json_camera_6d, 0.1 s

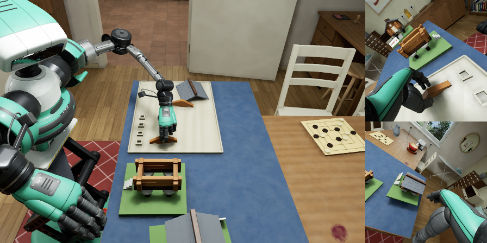R -218 189 564, -2 76 64, 99 10 -9, 96, tips 15 -12 123, 21 106 124, 4 106 125, -13 107 122, -28 104 102. L -84 62 1265, -3 76 65, -12 -64 76, 26, tips 15 -26 124, 24 -67 126, 6 -67 125, -10 -40 66, -22 -39 59. Base. Camera 915, 3 -76 -64
{"right": {"position": [-0.218, 0.189, 0.564], "rotation": [0.131, -0.637, 0.760, 0.991, 0.101, -0.085], "gripper": 0.096, "thumb": [0.015, -0.012, 0.123], "index": [0.021, 0.106, 0.124], "middle": [0.004, 0.106, 0.125], "ring": [-0.013, 0.107, 0.122], "little": [-0.028, 0.104, 0.102]}, "left": {"position": [-0.084, 0.062, 1.265], "rotation": [-0.993, 0.055, -0.109, -0.118, -0.644, 0.756], "gripper": 0.026, "thumb": [0.015, -0.026, 0.124], "index": [0.024, -0.067, 0.126], "middle": [0.006, -0.067, 0.125], "ring": [-0.010, -0.040, 0.066], "little": [-0.022, -0.039, 0.059]}, "base": [0.000, 0.000, 0.000]}

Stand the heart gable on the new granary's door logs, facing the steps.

{"right": {"position": [-0.218, 0.189, 0.564], "rotation": [0.131, -0.637, 0.759, 0.991, 0.102, -0.085], "gripper": 0.096, "thumb": [0.015, -0.012, 0.123], "index": [0.021, 0.106, 0.124], "middle": [0.004, 0.106, 0.125], "ring": [-0.013, 0.107, 0.122], "little": [-0.028, 0.104, 0.102]}, "left": {"position": [-0.085, 0.071, 1.272], "rotation": [-0.993, 0.056, -0.107, -0.117, -0.643, 0.756], "gripper": 0.020, "thumb": [0.015, -0.030, 0.124], "index": [0.024, -0.061, 0.125], "middle": [0.006, -0.064, 0.125], "ring": [-0.010, -0.040, 0.066], "little": [-0.021, -0.039, 0.059]}, "base": [0.000, 0.000, 0.000]}
